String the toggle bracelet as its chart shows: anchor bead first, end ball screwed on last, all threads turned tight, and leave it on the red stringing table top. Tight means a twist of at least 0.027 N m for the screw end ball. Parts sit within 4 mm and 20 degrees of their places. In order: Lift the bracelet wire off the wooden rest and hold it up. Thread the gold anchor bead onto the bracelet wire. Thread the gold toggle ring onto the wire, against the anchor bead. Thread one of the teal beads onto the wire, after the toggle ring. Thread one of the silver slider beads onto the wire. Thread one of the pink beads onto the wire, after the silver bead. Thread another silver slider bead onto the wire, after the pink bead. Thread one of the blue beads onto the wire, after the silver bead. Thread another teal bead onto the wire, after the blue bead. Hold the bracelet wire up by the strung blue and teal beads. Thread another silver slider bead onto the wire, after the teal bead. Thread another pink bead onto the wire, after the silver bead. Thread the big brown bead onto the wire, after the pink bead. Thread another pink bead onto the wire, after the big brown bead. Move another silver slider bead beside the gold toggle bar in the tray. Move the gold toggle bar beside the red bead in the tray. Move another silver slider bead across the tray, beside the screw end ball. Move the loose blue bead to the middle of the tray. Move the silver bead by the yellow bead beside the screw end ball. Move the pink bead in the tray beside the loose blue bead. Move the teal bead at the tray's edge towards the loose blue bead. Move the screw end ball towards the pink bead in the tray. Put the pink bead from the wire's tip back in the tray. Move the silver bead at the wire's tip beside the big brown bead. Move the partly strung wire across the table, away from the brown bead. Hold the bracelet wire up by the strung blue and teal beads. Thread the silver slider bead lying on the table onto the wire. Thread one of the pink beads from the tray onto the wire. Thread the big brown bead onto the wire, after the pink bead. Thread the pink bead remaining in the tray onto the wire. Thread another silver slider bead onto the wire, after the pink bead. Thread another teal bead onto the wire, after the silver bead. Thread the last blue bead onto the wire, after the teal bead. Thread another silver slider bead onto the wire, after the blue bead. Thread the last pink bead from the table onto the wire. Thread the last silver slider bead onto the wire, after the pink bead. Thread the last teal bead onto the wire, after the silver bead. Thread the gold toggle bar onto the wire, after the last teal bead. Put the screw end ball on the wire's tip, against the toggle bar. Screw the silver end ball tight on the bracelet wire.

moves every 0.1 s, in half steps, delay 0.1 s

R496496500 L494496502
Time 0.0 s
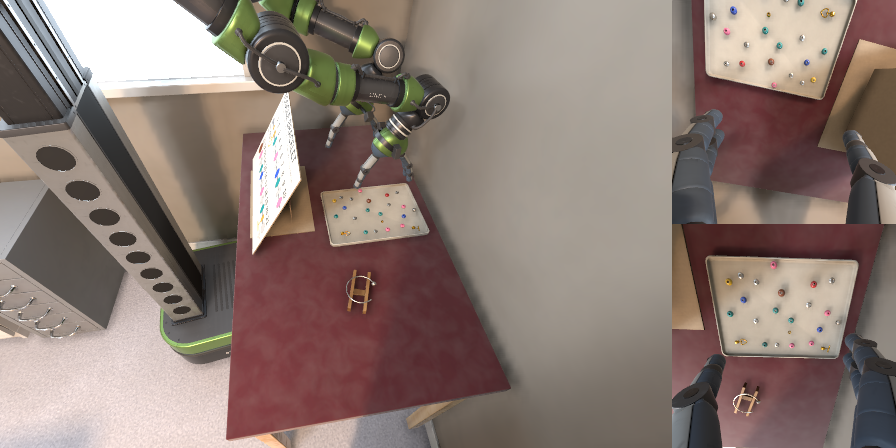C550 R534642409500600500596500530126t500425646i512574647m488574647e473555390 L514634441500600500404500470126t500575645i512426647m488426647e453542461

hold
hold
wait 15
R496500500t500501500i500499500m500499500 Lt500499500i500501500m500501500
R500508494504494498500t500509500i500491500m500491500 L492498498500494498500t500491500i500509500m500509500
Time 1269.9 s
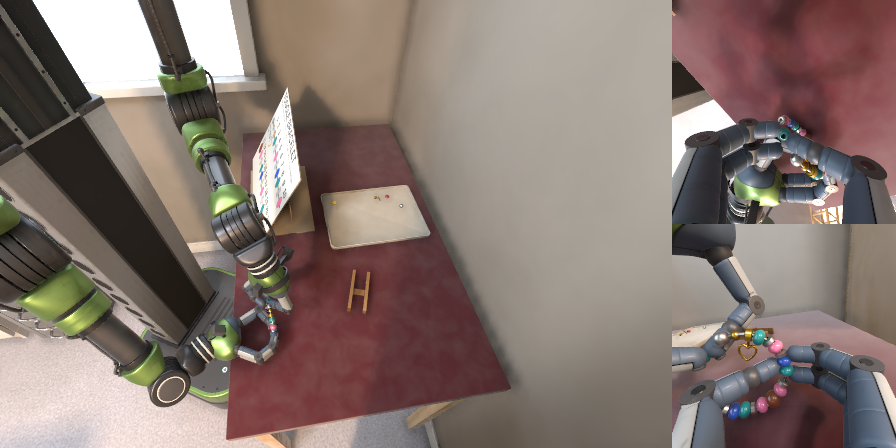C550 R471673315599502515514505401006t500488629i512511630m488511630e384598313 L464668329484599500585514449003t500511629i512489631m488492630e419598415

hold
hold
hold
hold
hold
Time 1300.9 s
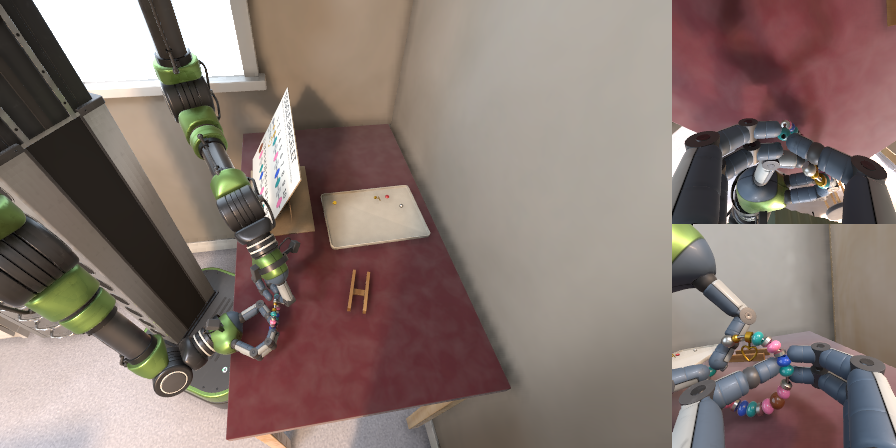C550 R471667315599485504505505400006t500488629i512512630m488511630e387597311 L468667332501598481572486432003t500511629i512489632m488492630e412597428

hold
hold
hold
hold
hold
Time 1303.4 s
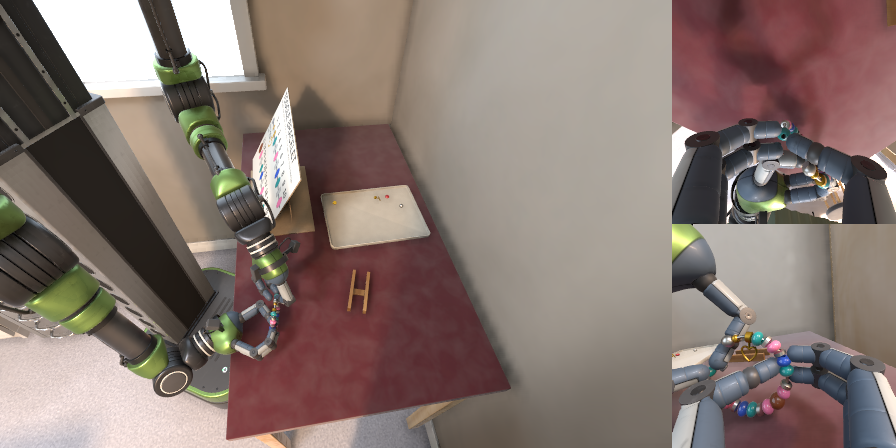C550 R471667315599485504505505400006t500488629i512512630m488511630e387597311 L468667332501598481572486432003t500511629i512489632m488492630e412597428

hold
hold
hold
hold
hold
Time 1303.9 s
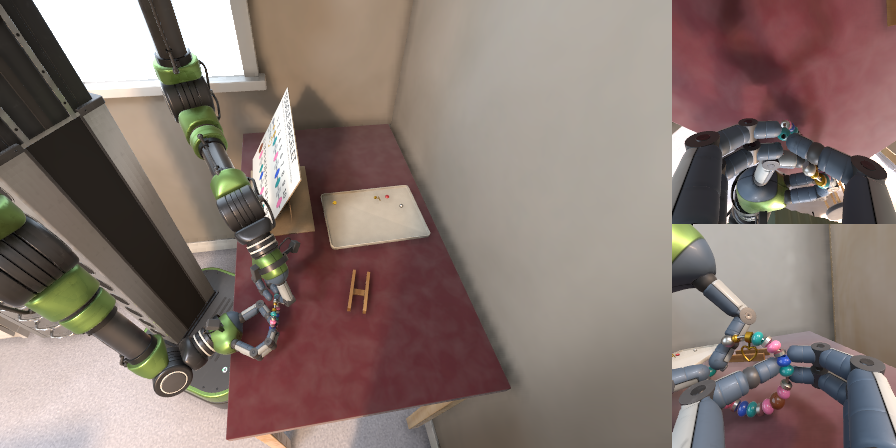C550 R471667315599485504505505400006t500488629i512512630m488511630e387597311 L468667332501598481572486432003t500511629i512489632m488492630e412597428

hold
hold
hold
hold
hold
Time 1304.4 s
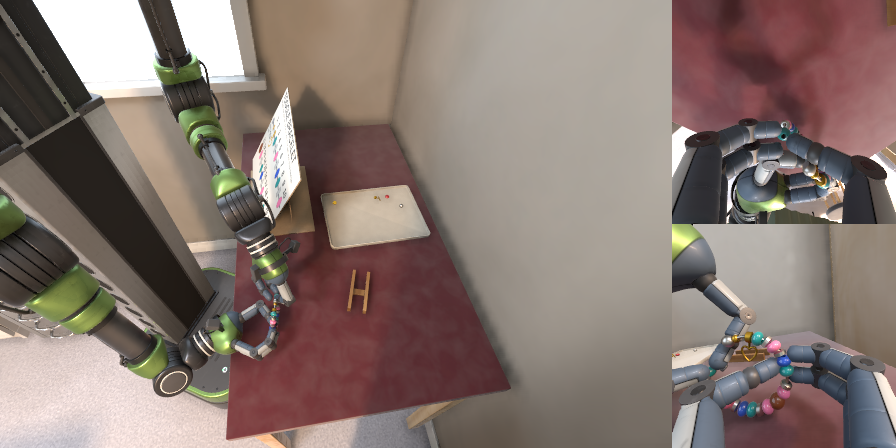C550 R471667315599485504505505400006t500488629i512512630m488511630e387597311 L468667332501598481572486432003t500511629i512489632m488492630e412597428

hold
hold
hold
hold
hold
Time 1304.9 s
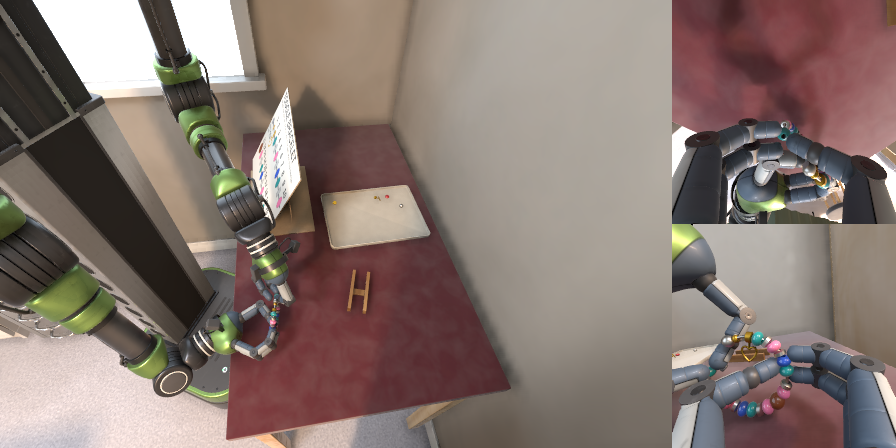C550 R471667315599485504505505400006t500488629i512512630m488511630e387597311 L468667332501598481572486432003t500511629i512489632m488492630e412597428

hold
hold
hold
hold
hold
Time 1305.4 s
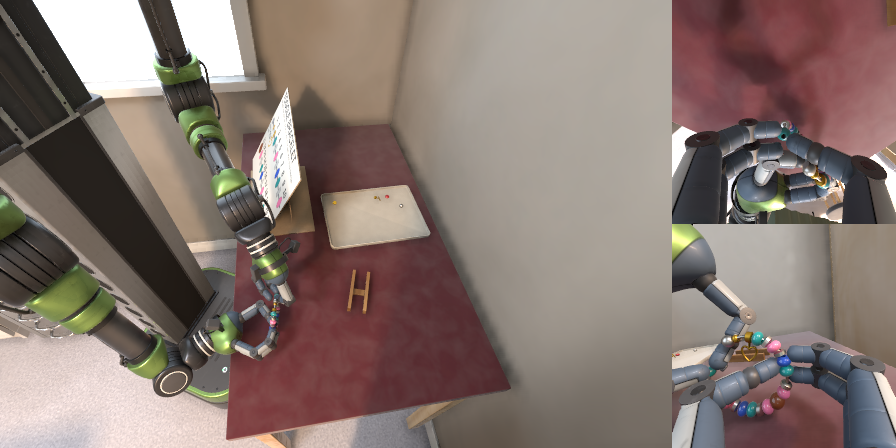C550 R471667315599485504505505400006t500488629i512512630m488511630e387597311 L468667332501598481572486432003t500511629i512489632m488492630e412597428

hold
hold
hold
hold
hold
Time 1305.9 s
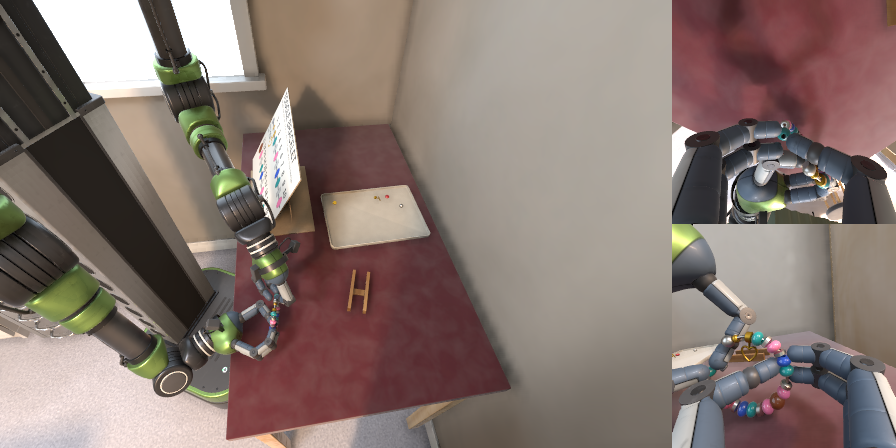C550 R471667315599485504505505400006t500488629i512512630m488511630e387597311 L468667332501598481572486432003t500511629i512489632m488492630e412597428

hold
hold
hold
hold
hold
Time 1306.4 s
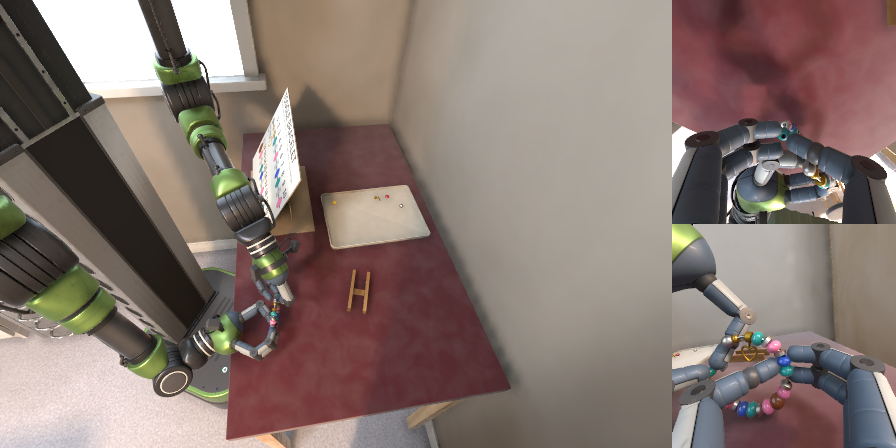C550 R471667315599485504505505400006t500488629i512512630m488511630e387597311 L468667332501598481572486432003t500511629i512489632m488492630e412597428

hold
hold
hold
hold
L498500501499504498500
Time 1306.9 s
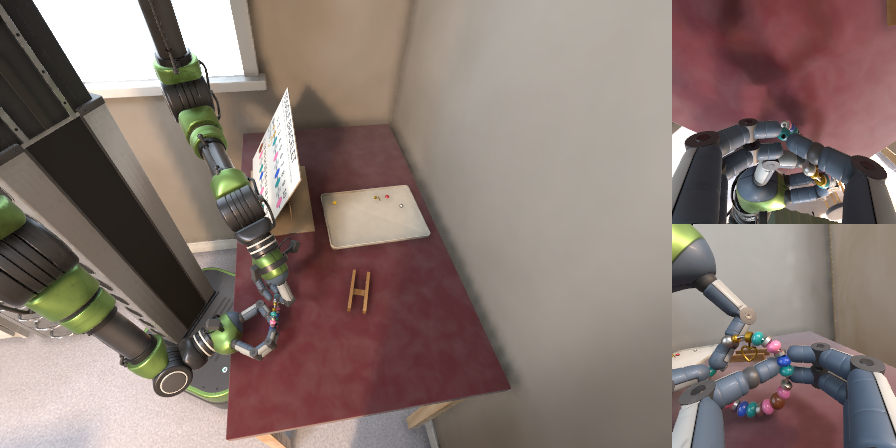C550 R471667315599485504505505400006t500488629i512512630m488511630e387597311 L468667332501598481572486432003t500511629i512489632m488492630e412597428

L500502500499508498500
L500504500499514498500
L500506500499518498500
L500506500499518498500
L501506502499516498500
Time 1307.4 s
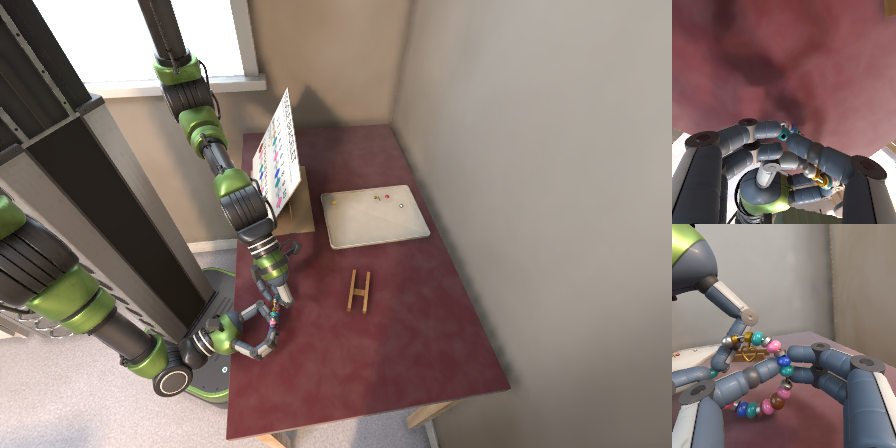C550 R471667315599485504505505400006t500488629i512512630m488511630e387597311 L468668332501598480567485428003t500511629i512489632m488492630e412597427

hold
L500500500497506500500
hold
hold
L498500501
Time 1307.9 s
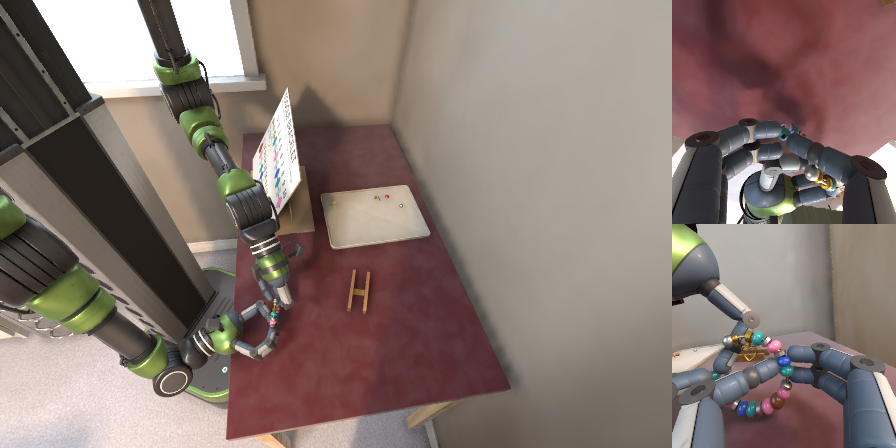C550 R471667315599485504505505400006t500488629i512512630m488511630e387597311 L468669332500598479563484424003t500511629i512489632m488492630e412597427

hold
hold
hold
hold
hold
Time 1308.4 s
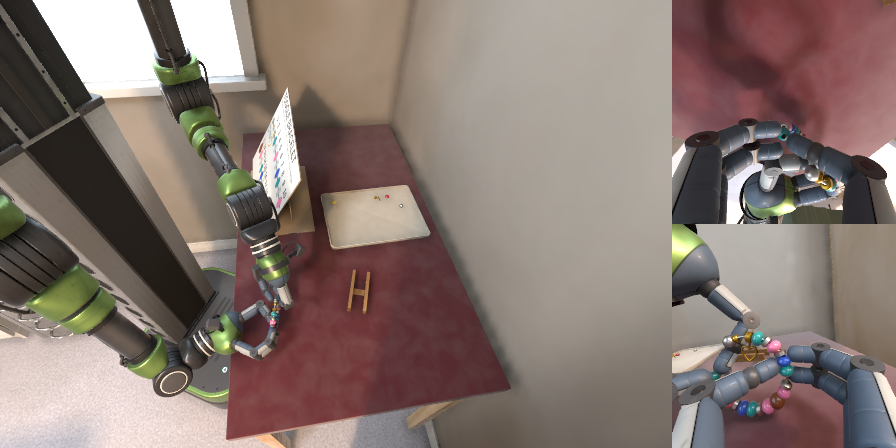C550 R471667315599485504505505400006t500488629i512512630m488511630e387597311 L469669332500598479563484424003t500511629i512489632m488492630e411597427

hold
hold
hold
hold
hold
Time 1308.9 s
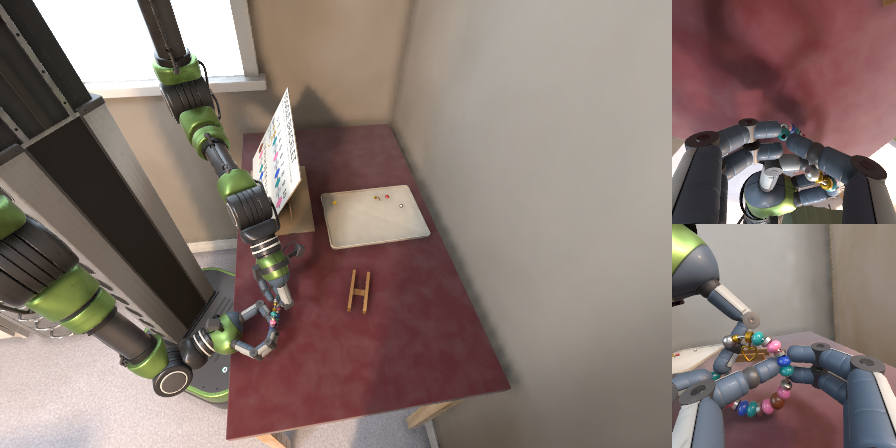C550 R471667315599485504505505400006t500488629i512512630m488511630e387597311 L468669332500598479563484424003t500511629i512489632m488492630e411597427

hold
hold
hold
hold
hold
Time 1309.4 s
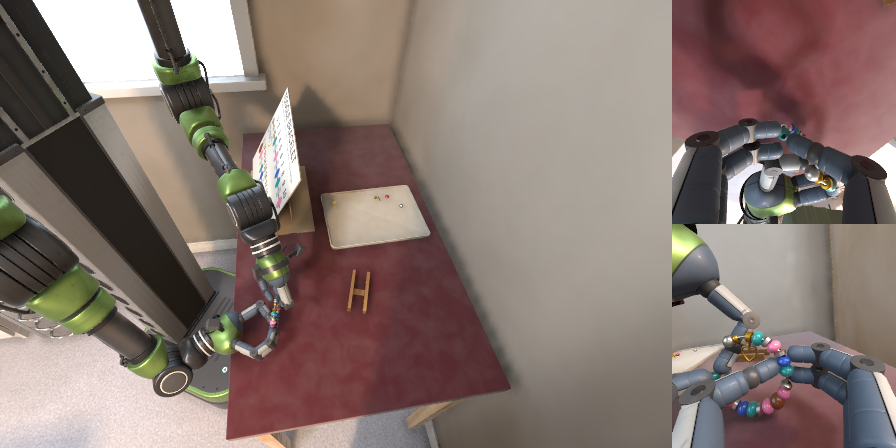C550 R471667315599485504505505400006t500488629i512512630m488511630e387597311 L469669332500598479563484424003t500511629i512489632m488492630e412597427

hold
hold
hold
hold
hold
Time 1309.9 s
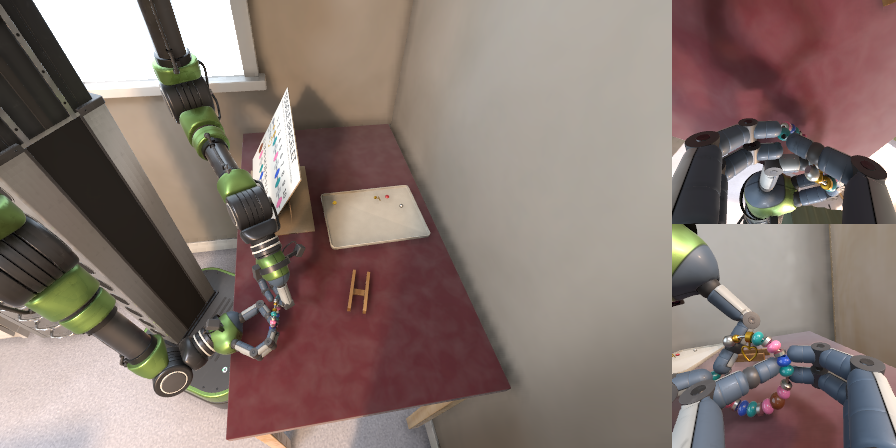C550 R471667315599485504505505400006t500488629i512512630m488511630e387597311 L469669332500598479563484424003t500511629i512489632m488492630e412597427

hold
hold
hold
hold
hold
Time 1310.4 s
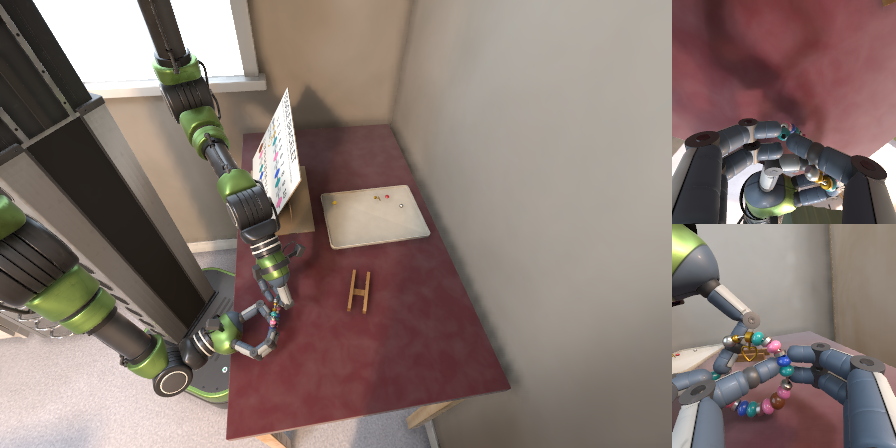C550 R471667315599485504505505400006t500488629i512512630m488511630e387597311 L469669332500598479563484424003t500511629i512489632m488492630e412597427

hold
hold
hold
hold
hold
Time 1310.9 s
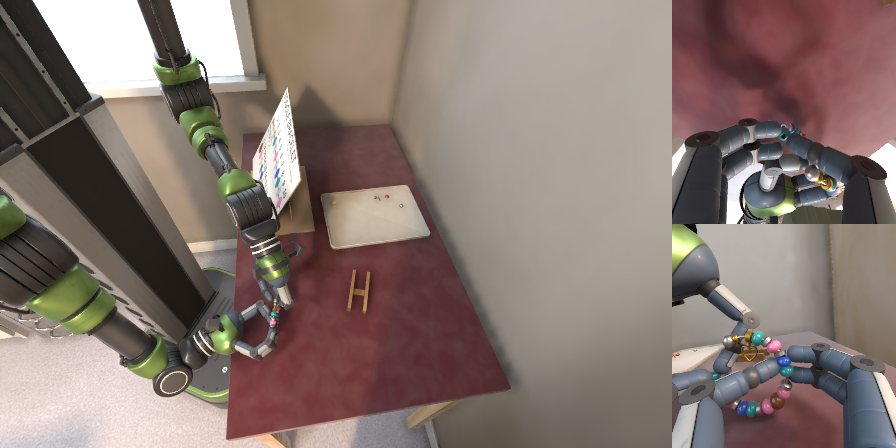C550 R471667315599485504505505400006t500488629i512512630m488511630e387597311 L469669332500598479563484424003t500511629i512489632m488492630e412597427

hold
hold
hold
hold
hold
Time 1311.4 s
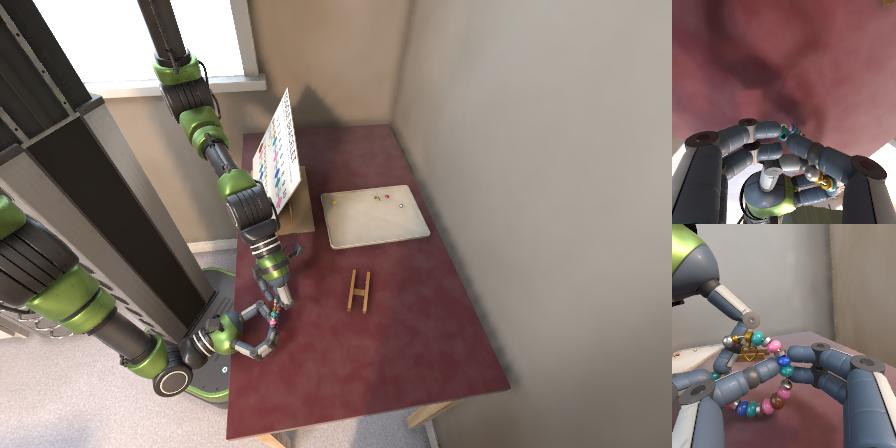C550 R471667315599485504505505400006t500488629i512512630m488511630e387597311 L469669332500598479563484424003t500511629i512489632m488492630e412597427

hold
hold
Ri500496499
hold
hold
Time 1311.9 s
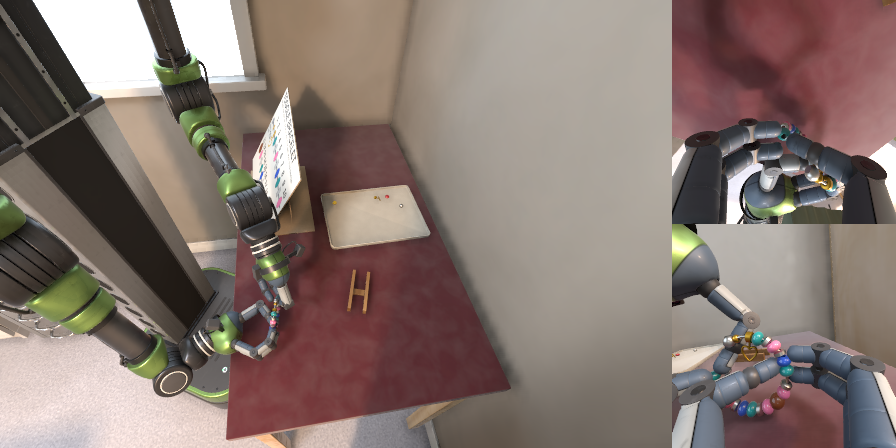C550 R471667315599485504505505400006t500488629i512512630m488511630e387597311 L469669332500598479563484424003t500511629i512489632m488492630e412597427

hold
hold
hold
L496500501500498500500
hold
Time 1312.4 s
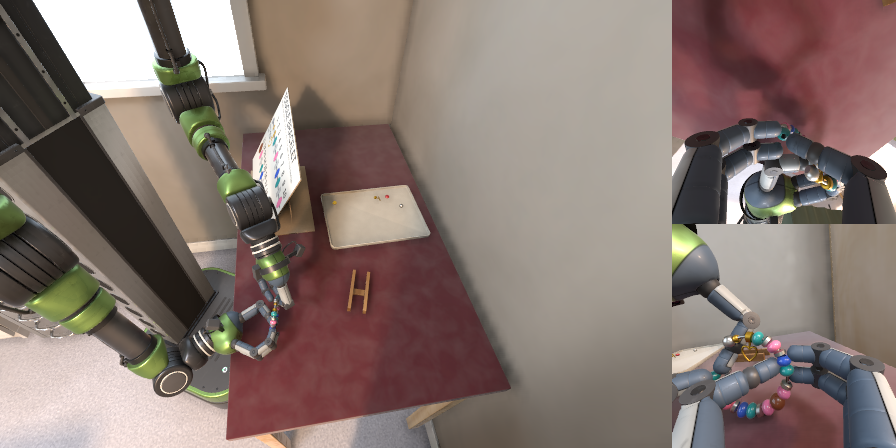C550 R471667315599485504505505400006t500488629i512512631m488511630e387597311 L469669332500598479563484424003t500511629i512489632m488492630e412597427

L496502501501498502500
L497504500
L497506500
L497506500
L497504500
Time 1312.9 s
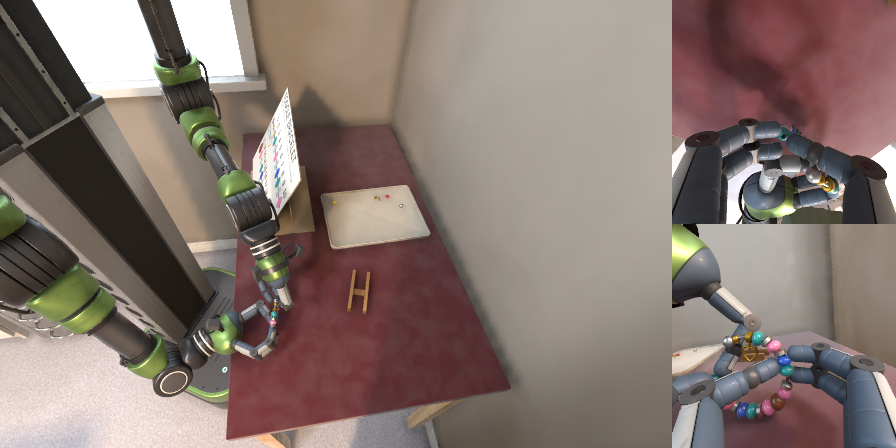C550 R471667315599485504505505400006t500488629i512512631m488511630e387597311 L468670332499598479564485425003t500511629i512489632m488492630e412597427

hold
hold
hold
hold
hold
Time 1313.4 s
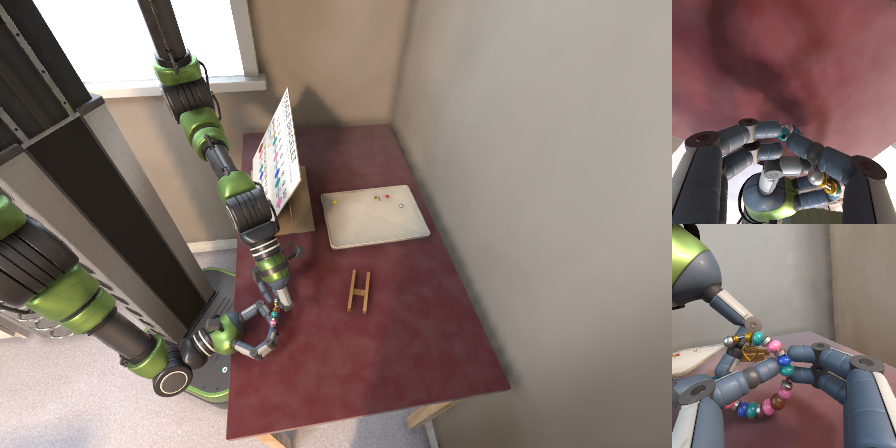C550 R471667315599485504505505400006t500488629i512512631m488511630e387597311 L468670331499598479564485424003t500511629i512489632m488492630e412598427

Ri500495497
hold
hold
hold
hold
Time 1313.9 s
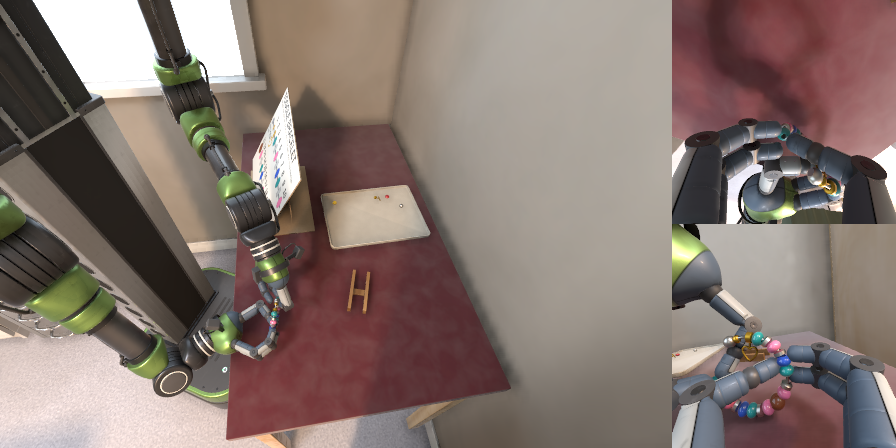C550 R471667315599485504505505400006t500488629i512511630m488511630e387597311 L468670331499598479564485424003t500511629i512489632m488492630e412598427

hold
hold
hold
hold
hold
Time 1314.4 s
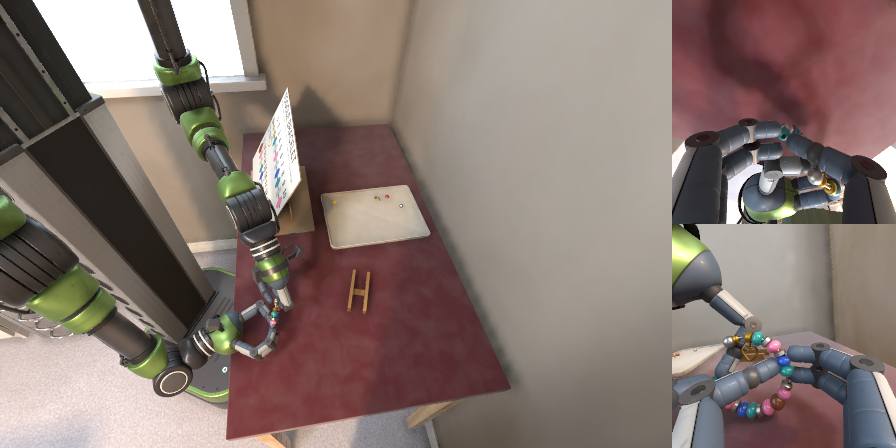C550 R471667315599485504505505400006t500488629i512511630m488511630e387597311 L468670331499598479564485424003t500511629i512489632m488492630e412598427

hold
hold
hold
hold
hold
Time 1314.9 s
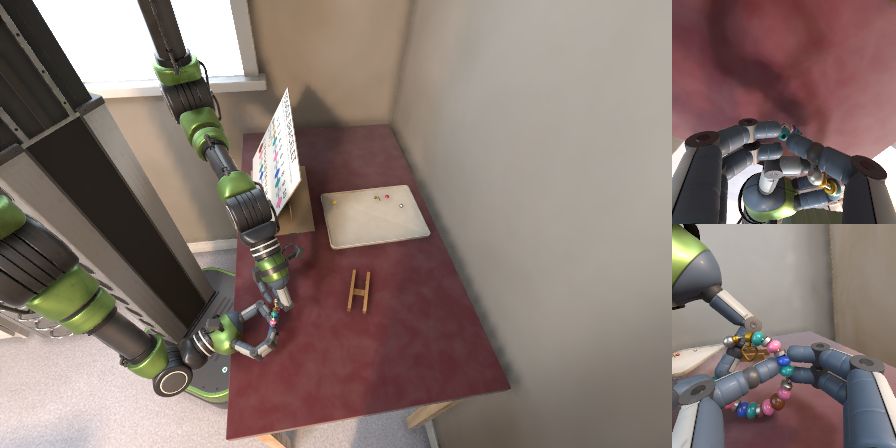C550 R471667315599485504505505400006t500488629i512511630m488511630e387597311 L468670331499598479564485424003t500511629i512489632m488492630e412598427

hold
hold
hold
hold
hold
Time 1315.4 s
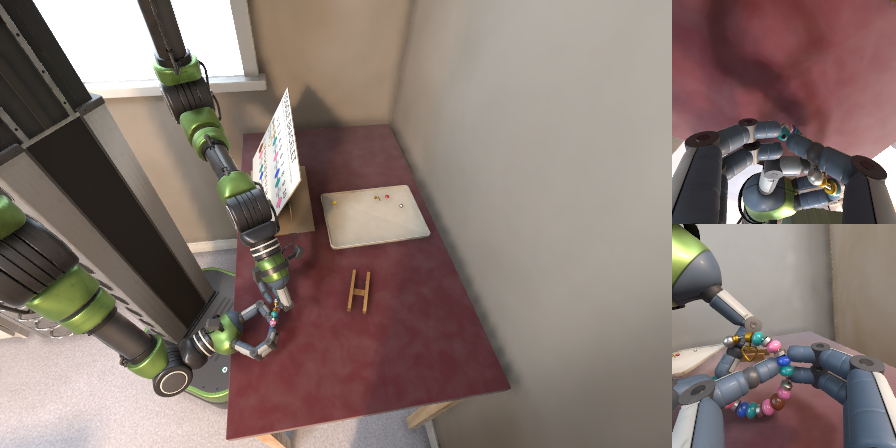C550 R471667315599485504505505400006t500488629i512511630m488511630e387597311 L468670331499598479564485424003t500511629i512489632m488492630e412598427

hold
hold
hold
hold
hold
